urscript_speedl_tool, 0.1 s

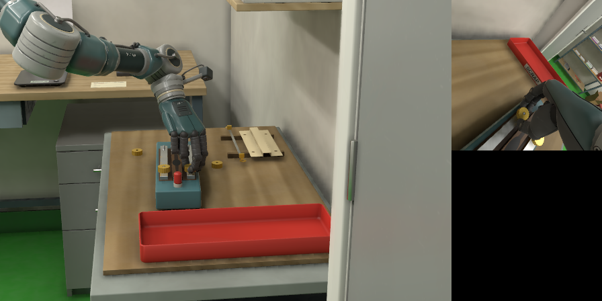R -72 542 1496, -1 100 0, 52 0 -86, 21, tips 15 26 124, 24 62 125, 6 63 125, -10 40 66, -22 39 59. Base. Camera 623, 0 32 95, 100 0 0

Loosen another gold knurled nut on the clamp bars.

speedl(in_tool([0.000, 0.000, 0.000, 0.00, 0.00, 0.00]), a=5)
rq_move(247)
set_thumb([0.010, 0.050, -0.022])
set_index([0.001, -0.033, -0.011])
set_middle([-0.003, -0.029, -0.013])
set_ring([0.000, -0.010, -0.010])
set_little([0.000, 0.000, 0.000])
set_base([0.000, 0.000, 0.00])
